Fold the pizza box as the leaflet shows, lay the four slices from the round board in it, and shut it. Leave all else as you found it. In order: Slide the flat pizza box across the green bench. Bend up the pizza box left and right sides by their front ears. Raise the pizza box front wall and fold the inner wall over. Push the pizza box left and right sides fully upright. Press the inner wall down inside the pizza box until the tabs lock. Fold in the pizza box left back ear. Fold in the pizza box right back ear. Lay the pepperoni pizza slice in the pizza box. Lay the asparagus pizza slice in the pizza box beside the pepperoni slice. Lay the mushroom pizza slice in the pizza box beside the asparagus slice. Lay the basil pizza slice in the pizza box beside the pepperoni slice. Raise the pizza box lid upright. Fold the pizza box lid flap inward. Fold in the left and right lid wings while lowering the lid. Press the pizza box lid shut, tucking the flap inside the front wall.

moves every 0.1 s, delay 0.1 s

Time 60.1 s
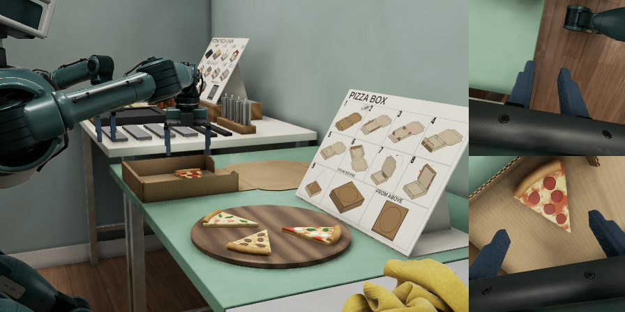C513 R469577612501600500600499506098e459521540 L407572634507598484408500461028e341538682

R515493438499487500500e522491439
R516495436499487500503e517495438
R516497435499487501500e512499436
R516498435500486501500e506501437
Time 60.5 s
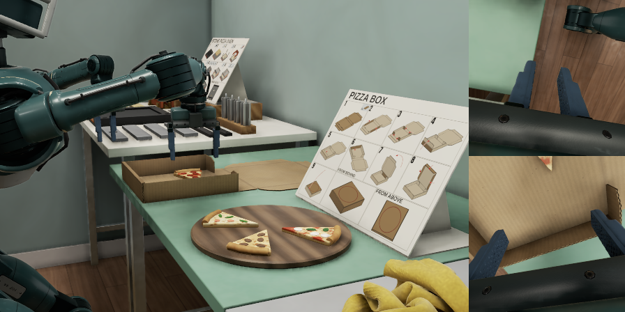C513 R474574588501600500598499522101e469517514 L407572634507598484408500461028e341537682

R516499435500486500500
R516501435499486500500
R516502435499487500500
R516504435499487501500e486508442
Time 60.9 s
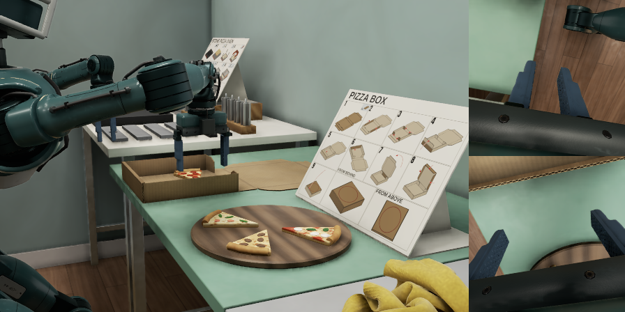C513 R482574556501600500590499544101e469519486 L407572634507598484408500461028e341538682

R516505435499486501500
R515505437499487500500
R513507443499489500500
R512507451499490500500
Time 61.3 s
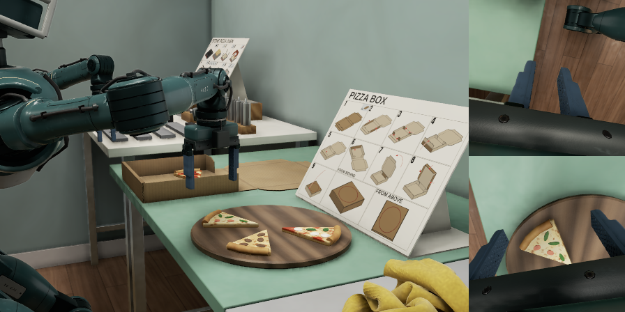C513 R488576528500600500579500561101e462524461 L407572634507598484408500461028e341538682

R509507465500493500500
R505507478500496500500
R502504490
hold
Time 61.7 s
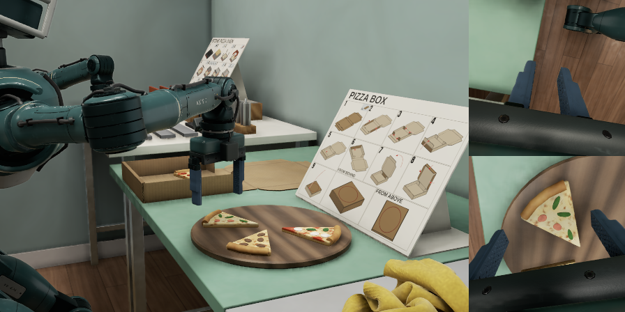C513 R491579514500600500573500568101e455529450 L407572634507598484408500461028e341538682

hold
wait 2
R500507500500499500500e499498499
R499515500500498500500
R499519501500497500500
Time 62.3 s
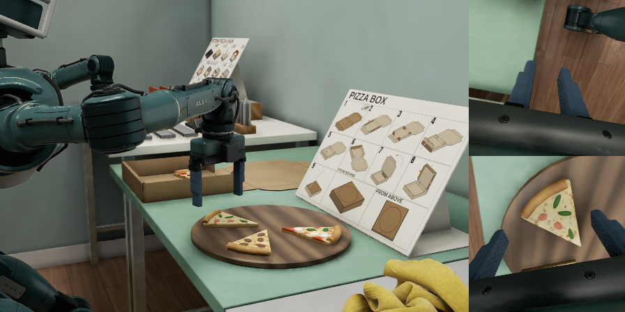C513 R491580514500600500573500568101e454528449 L407572634507598484408500461028e341538682

R499521501500497500500
R499518500
R500513500500499500497
R500510500500500500496
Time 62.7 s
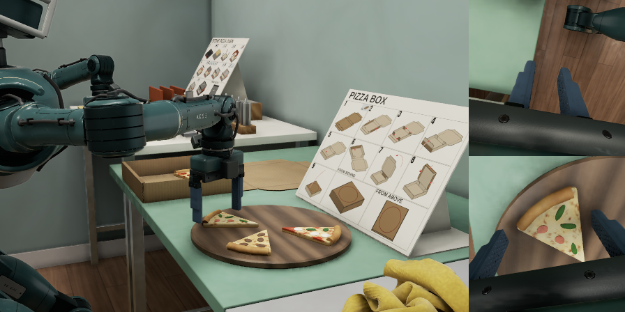C513 R491589514500600500570500571101e455531449 L407572634507598484408500461028e341538682

R500508500500500500497
hold
R500501500500500500497
R500500500
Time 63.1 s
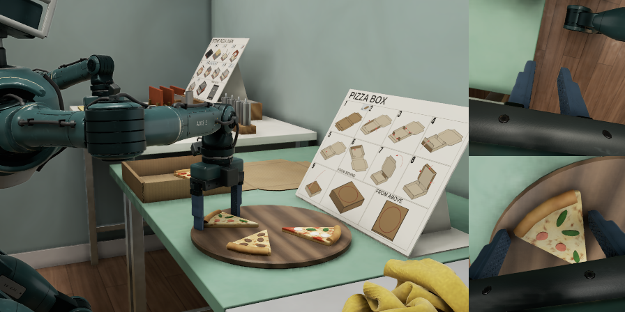C513 R491592514500600500570500571095e455532449 L407572634507598484408500461028e341538682

R500500500500500500497
hold
R500500500500500500497
hold
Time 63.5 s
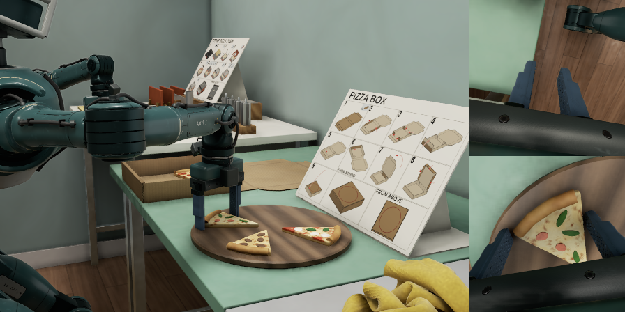C513 R491592514500600500570500571089e455532449 L407572634507598484408500461028e341538682

R500500500500500500497
hold
R500500500500500500497
hold
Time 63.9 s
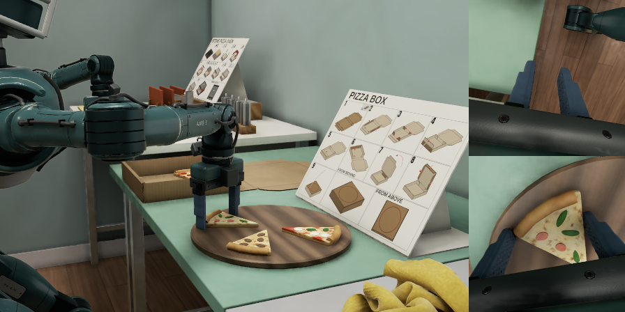C513 R491592514500600500570500571083e455532449 L407572634507598484408500461028e341538682

R500500500500500500497
hold
R500499500
R500494500
